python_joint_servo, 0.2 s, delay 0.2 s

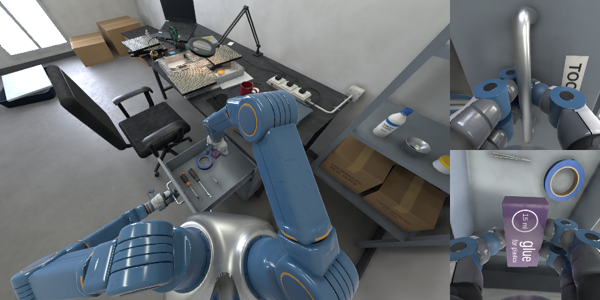R joints -34 63 -8 88 -24 37 -6, 489 83 253, 11 -3 -99, 57 82 4, 35, tips 0 -31 115, 15 27 117, -15 27 117. L joints 108 89 41 96 6 44 31, 291 312 84, 68 -69 -24, 17 -17 97, 0, tips 0 8 114, 15 -6 118, -15 -6 118. Torso joints 72. Camera 52 7 901, 56 5 -83, 9 -100 0
right.servo_j([-0.595, 1.101, -0.148, 1.536, -0.425, 0.650, -0.097])
right.gripper.move(0.035)
right.move_thumb(0.000, -0.031, 0.115)
right.move_index(0.015, 0.027, 0.117)
right.move_middle(-0.015, 0.027, 0.117)
left.servo_j([1.878, 1.549, 0.715, 1.668, 0.101, 0.760, 0.546])
left.gripper.move(0.000)
left.move_thumb(0.000, 0.008, 0.114)
left.move_index(0.015, -0.006, 0.118)
left.move_middle(-0.015, -0.006, 0.118)
torso.move(0.072)

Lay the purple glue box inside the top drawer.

right.servo_j([-0.606, 1.231, -0.210, 1.542, -0.401, 0.521, 0.045])
right.gripper.move(0.021)
right.move_thumb(0.000, -0.024, 0.113)
right.move_index(0.015, 0.023, 0.116)
right.move_middle(-0.015, 0.022, 0.115)
left.servo_j([1.882, 1.543, 0.716, 1.677, 0.101, 0.756, 0.546])
left.move_thumb(0.000, -0.001, 0.107)
left.move_index(0.014, 0.008, 0.110)
left.move_middle(-0.015, 0.008, 0.110)
